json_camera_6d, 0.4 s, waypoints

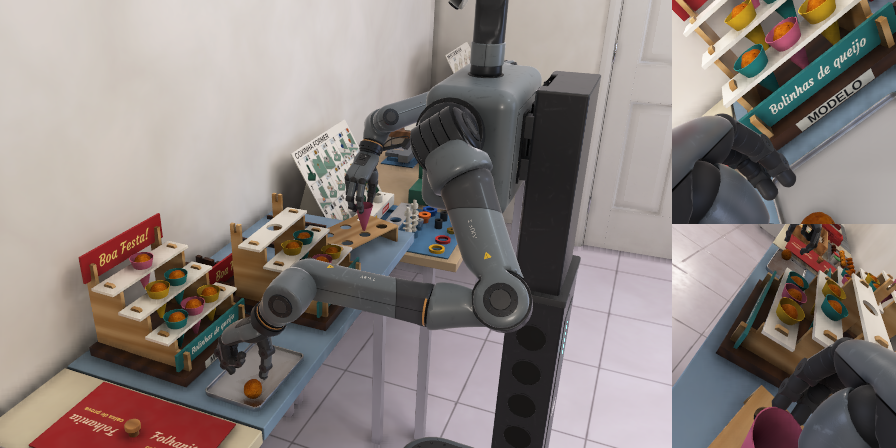R 76 -55 1777, 1 91 42, -56 35 -75, 43, tips 17 17 123, 26 77 125, 6 77 125, -13 41 61. L -166 272 1249, 1 91 42, 91 17 -38, 46, tips 17 -16 124, 26 -78 125, 6 -78 125, -13 -40 67. Base. Camera 837, -1 -91 -42
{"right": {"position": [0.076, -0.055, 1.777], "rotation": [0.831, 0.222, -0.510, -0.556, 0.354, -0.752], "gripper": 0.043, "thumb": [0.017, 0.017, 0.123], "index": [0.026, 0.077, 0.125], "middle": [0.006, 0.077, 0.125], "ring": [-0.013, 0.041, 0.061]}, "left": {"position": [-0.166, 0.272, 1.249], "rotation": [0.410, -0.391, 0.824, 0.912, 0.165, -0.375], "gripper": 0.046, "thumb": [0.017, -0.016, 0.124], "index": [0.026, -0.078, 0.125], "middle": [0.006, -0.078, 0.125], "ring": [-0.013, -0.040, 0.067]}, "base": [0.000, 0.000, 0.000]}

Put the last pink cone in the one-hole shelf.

{"right": {"position": [-0.011, -0.109, 1.654], "rotation": [0.822, 0.226, -0.522, -0.569, 0.347, -0.746], "gripper": 0.029, "thumb": [0.017, 0.021, 0.124], "index": [0.027, 0.075, 0.125], "middle": [0.006, 0.075, 0.124], "ring": [-0.013, 0.041, 0.062]}, "left": {"position": [-0.166, 0.273, 1.249], "rotation": [0.410, -0.391, 0.824, 0.912, 0.165, -0.375], "gripper": 0.046, "thumb": [0.017, -0.015, 0.124], "index": [0.027, -0.078, 0.125], "middle": [0.006, -0.078, 0.125], "ring": [-0.013, -0.040, 0.067]}, "base": [0.000, 0.000, 0.000]}
